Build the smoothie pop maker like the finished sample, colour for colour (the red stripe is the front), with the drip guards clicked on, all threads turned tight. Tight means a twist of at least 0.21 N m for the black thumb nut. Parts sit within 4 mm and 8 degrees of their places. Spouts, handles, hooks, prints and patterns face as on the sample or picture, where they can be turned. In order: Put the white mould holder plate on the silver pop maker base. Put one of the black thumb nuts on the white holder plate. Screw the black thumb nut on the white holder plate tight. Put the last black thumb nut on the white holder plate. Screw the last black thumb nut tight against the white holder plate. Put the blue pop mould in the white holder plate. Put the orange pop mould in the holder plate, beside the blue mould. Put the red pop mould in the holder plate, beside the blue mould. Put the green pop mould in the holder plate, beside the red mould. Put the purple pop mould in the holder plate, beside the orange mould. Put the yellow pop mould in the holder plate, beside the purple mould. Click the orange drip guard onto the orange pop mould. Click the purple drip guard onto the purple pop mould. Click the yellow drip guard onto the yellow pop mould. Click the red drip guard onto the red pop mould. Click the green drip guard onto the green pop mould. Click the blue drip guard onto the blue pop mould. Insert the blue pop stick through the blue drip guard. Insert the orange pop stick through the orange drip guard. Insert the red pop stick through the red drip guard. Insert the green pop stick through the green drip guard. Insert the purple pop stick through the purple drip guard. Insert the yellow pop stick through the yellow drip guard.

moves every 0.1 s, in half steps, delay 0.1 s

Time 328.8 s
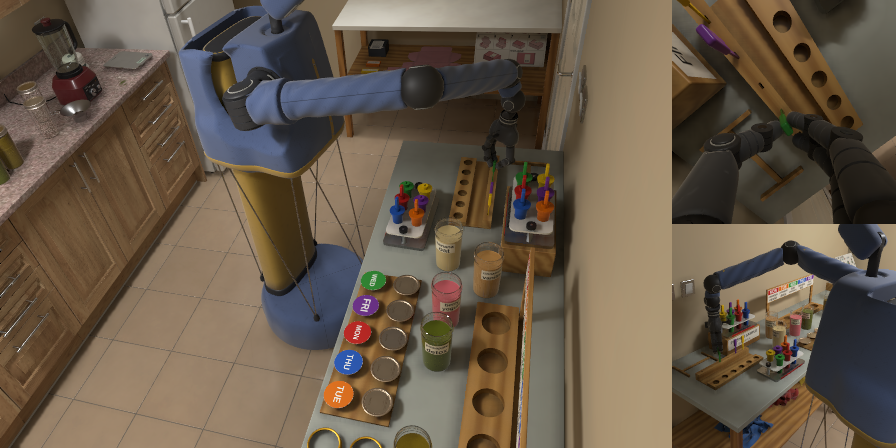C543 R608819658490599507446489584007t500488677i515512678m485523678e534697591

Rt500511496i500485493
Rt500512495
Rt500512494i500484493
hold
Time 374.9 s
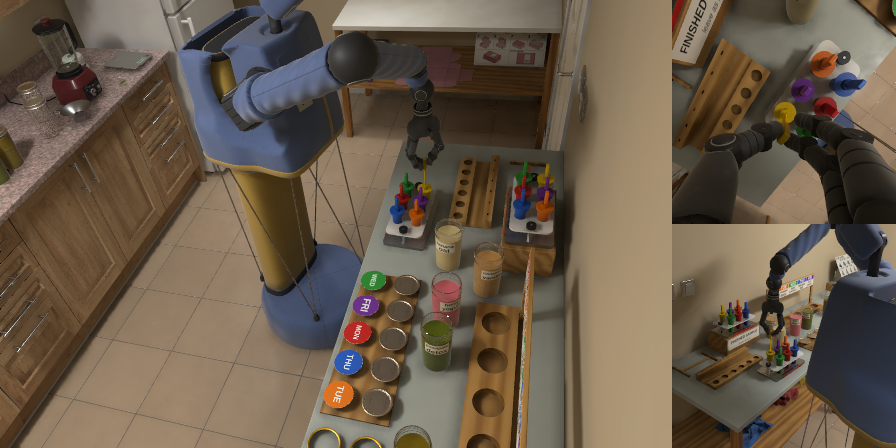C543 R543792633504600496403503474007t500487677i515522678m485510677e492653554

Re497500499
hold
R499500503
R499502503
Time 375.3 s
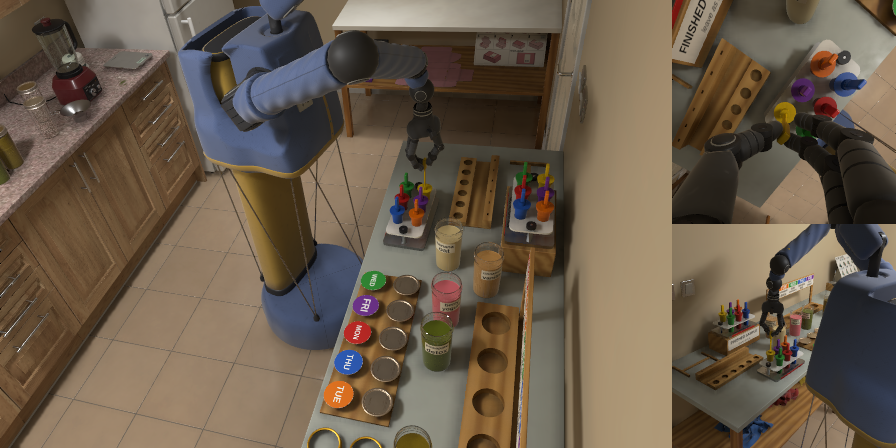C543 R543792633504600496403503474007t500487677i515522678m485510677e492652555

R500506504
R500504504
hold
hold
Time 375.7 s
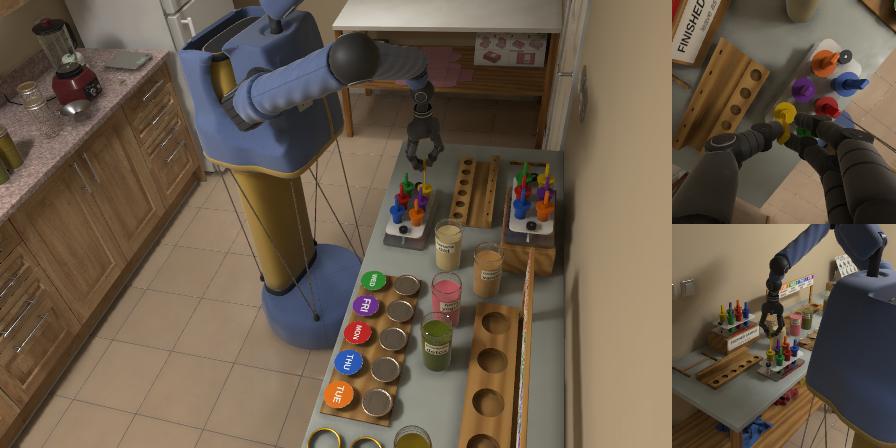C543 R543793633504600496403503474007t500487677i515522678m485510677e492653555

R499514503500492500500
R499530503500484500500
R499538503500482500500
R499534503500482500500e513522494
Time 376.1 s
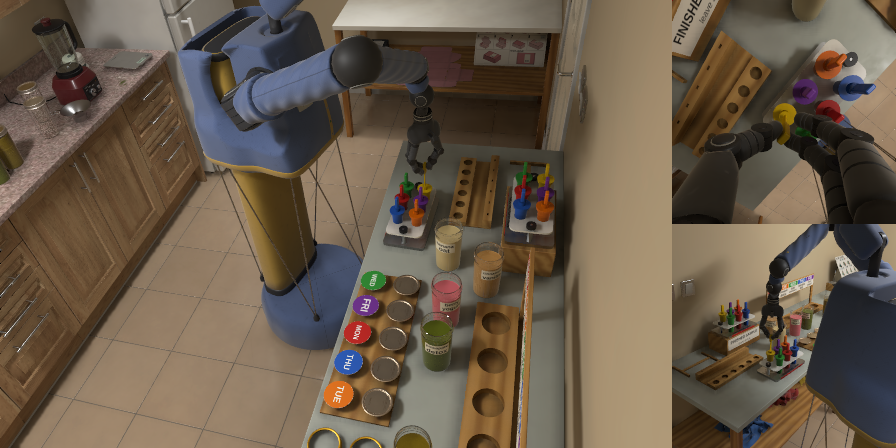C543 R543800633504600497407502464007t500487677i515522678m485510677e495657554

R499534503500480500500e514520496
R499534503500482500500e515526494
R499526503500498500500e512526493
R499518503500512500500e508518494
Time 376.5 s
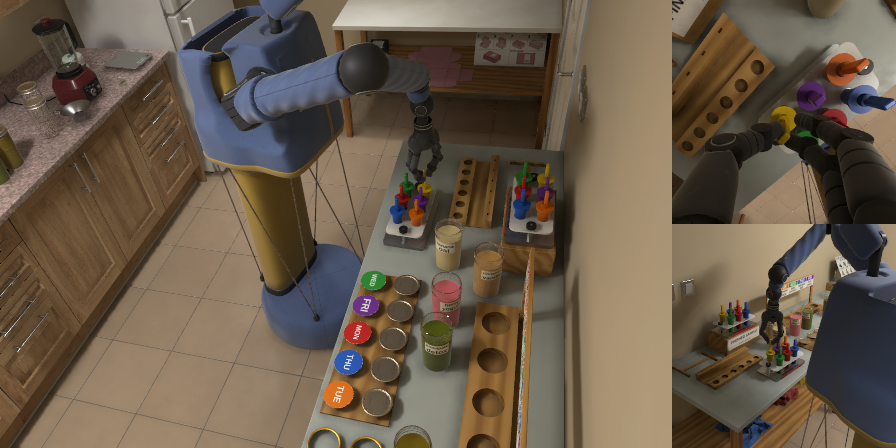C543 R543806633504600497409502458007t500487677i515522678m485510677e498661554

R496516502500520500500e507516495
R497516503500522500500
R499516503500520500500
R499512503500518500500
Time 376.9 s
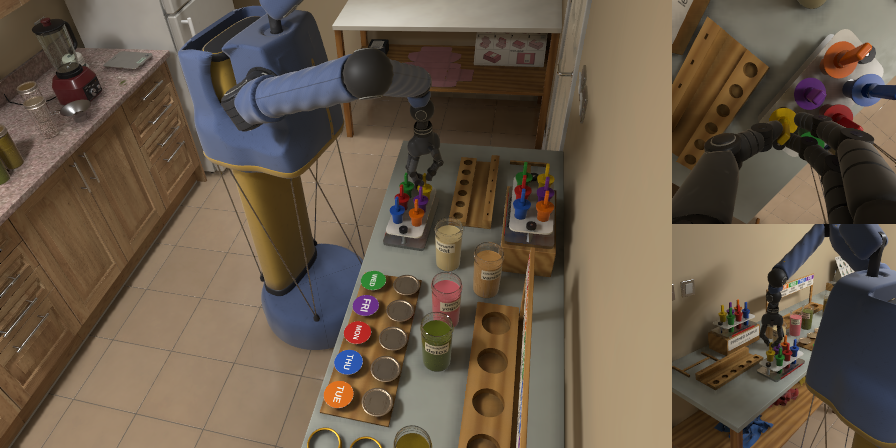C543 R542809633503600497404502471007t500487677i515522678m485510677e500664554

R498508501500512500500
hold
hold
hold
hold
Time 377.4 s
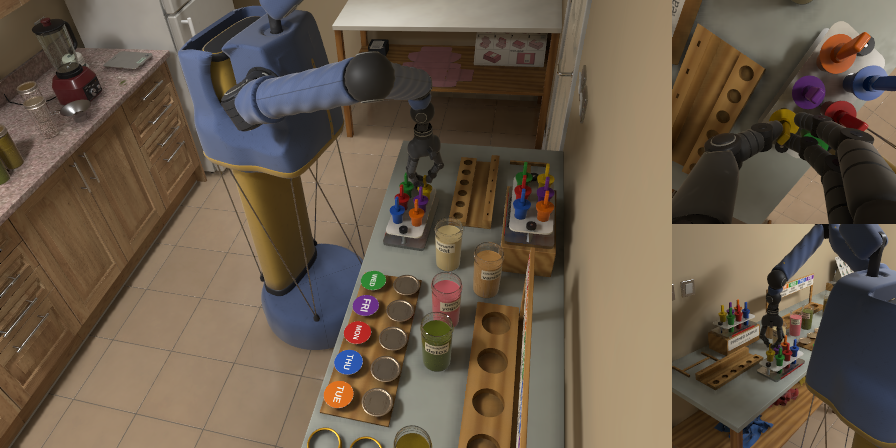C543 R542811633503600497403502476007t500487677i515522678m485510677e500665554

R499504503
R499508503
R499498503
Rt500504498m500499501
R499498503t500507496m500498501
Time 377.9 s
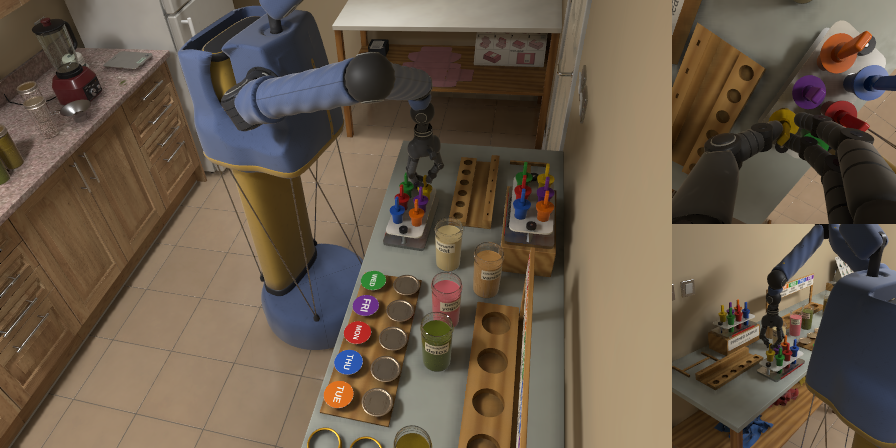C543 R542810633503600497403502476007t500487677i515522678m485509676e500666554

Rt500510495m500496501
Rt500512494m500493500
Rt500513494m500489497
Rm500485493
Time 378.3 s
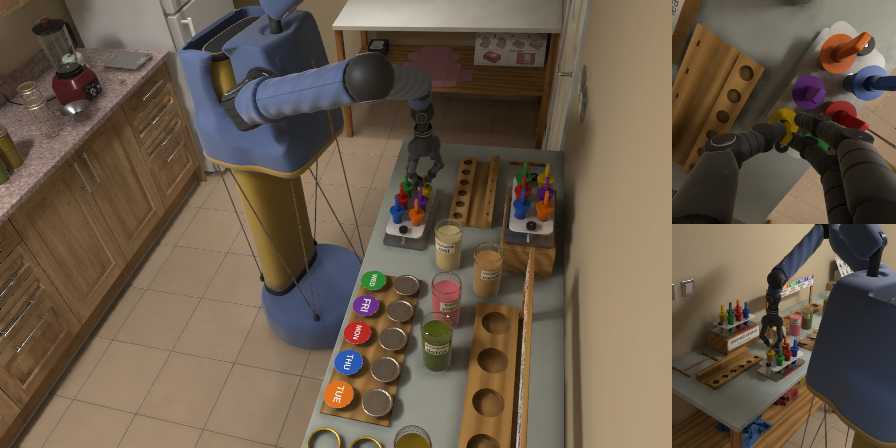C543 R542811633503600497403502476005t500490675i515522678m485513680e500666554

hold
Rt500500501m500495497
Rt500500501m500498499
Rt500500499m500500501
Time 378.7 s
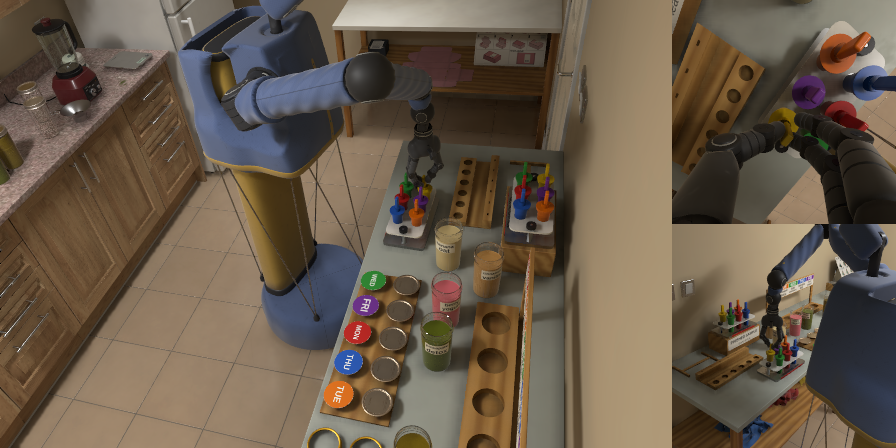C543 R542811633503600497403502476006t500489676i515522678m485513679e500665554

Rt500500499i500502500m500501501
Rt500498499i500504500m500502500
Rt500497500i500505500m500503500
Rt500489500i500507500m500511499
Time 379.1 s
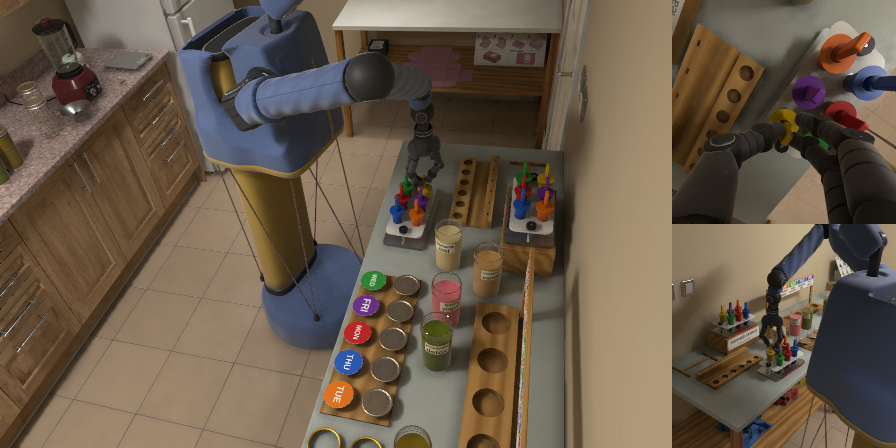C543 R542811633503600497403502476011t500487676i515526678m485516680e500665554

Rt500489501i500504500m500509499
Ri500499500m500506499
Ri500496500m500501499
Ri500494500
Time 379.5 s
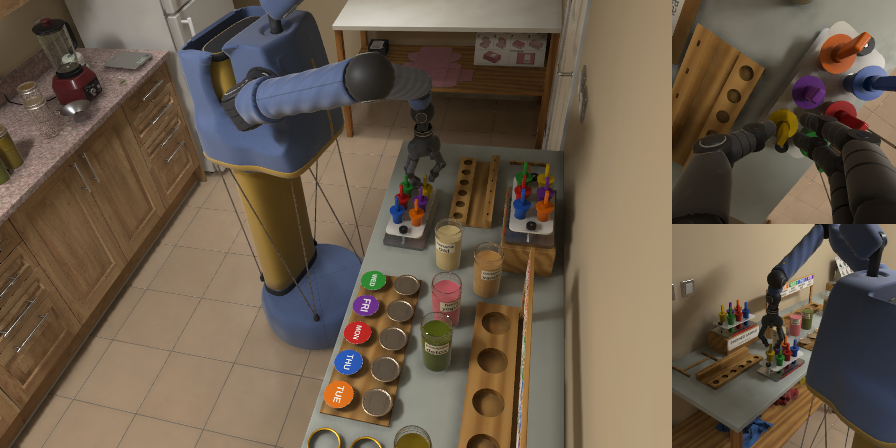C543 R542811633503600497403502476026t500477676i515527678m485523679e500665554

R499494503t500492500i500503500m500507499
R499488503t500484500i500512500m500515500
R499476503i500513500m500514500
R499462503
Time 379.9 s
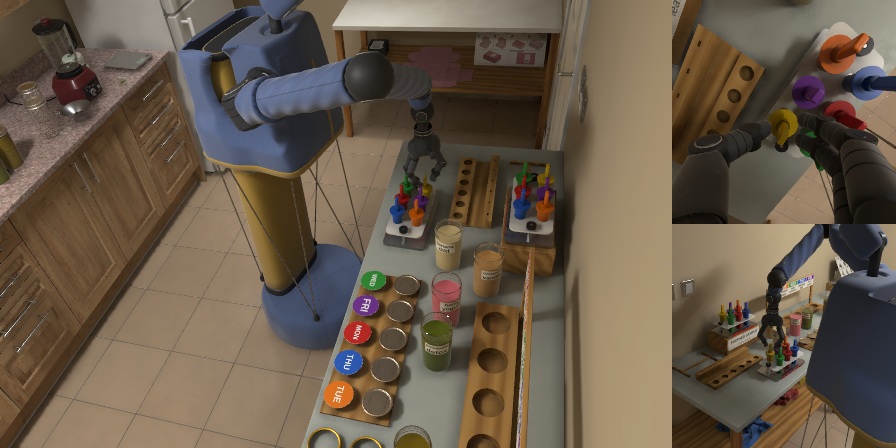C543 R542809633503600497403502476043t500466677i515532678m485532678e499664554

R497452497
R492448486
R485446472501500502500e449470470
R479442457503500503500e432466460
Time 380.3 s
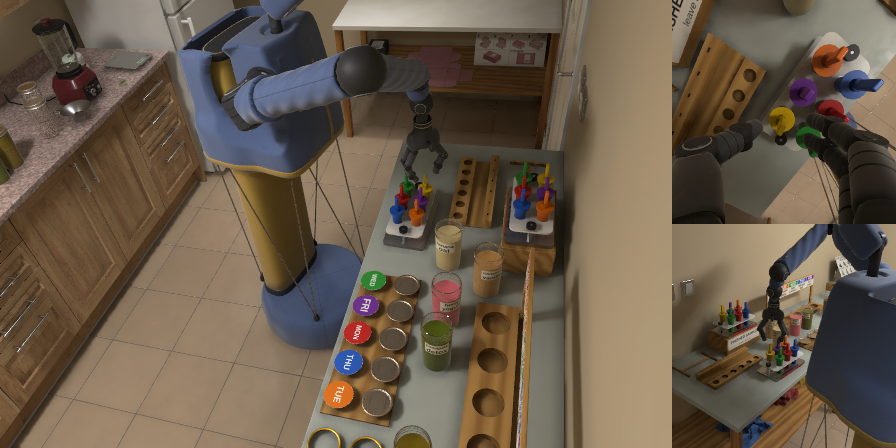C543 R541798630503600497403502476055t500461676i515538678m485538678e491657550

R476442450503500503500
R477448453502500504500
R482460464502500504500
R488474479
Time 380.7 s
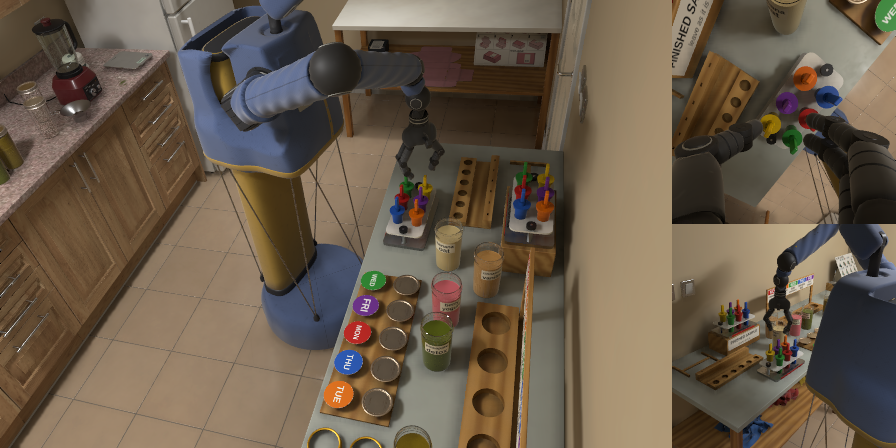C543 R536788620501600499403501476055t500461676i515538678m485538678e477652542

R493484488
hold
hold
hold
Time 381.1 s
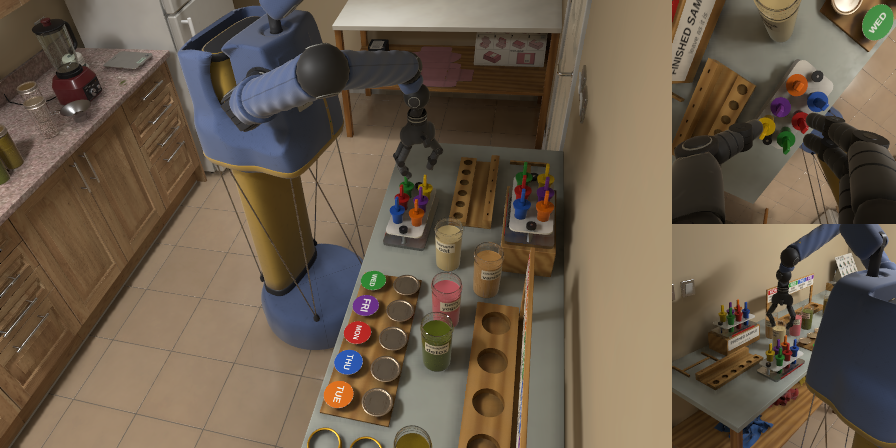C543 R535786617501600500403501476055t500461676i515538678m485538678e475651541

hold
hold
hold
hold
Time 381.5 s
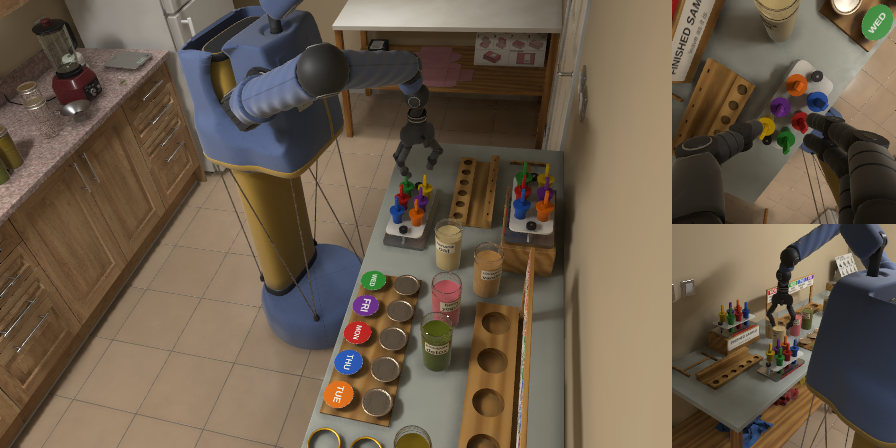C543 R535786617501600500403500476055t500461676i515538678m485538678e475651541

hold
hold
hold
hold
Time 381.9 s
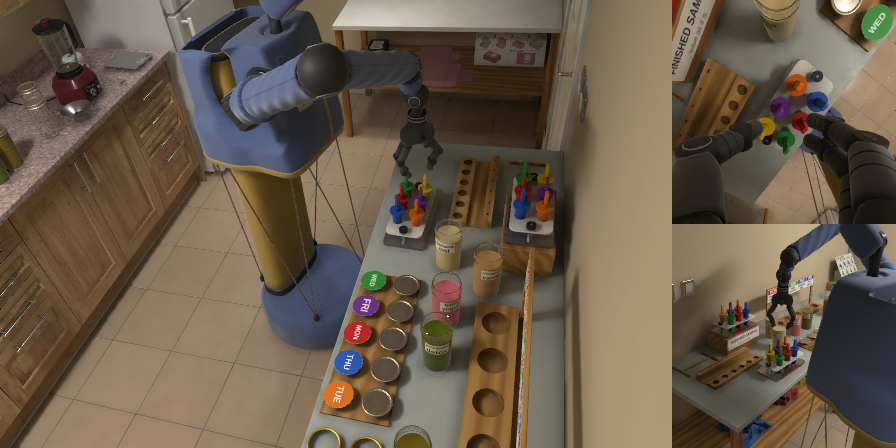C543 R535786617501600500403500476055t500461676i515538678m485538678e475651541

done
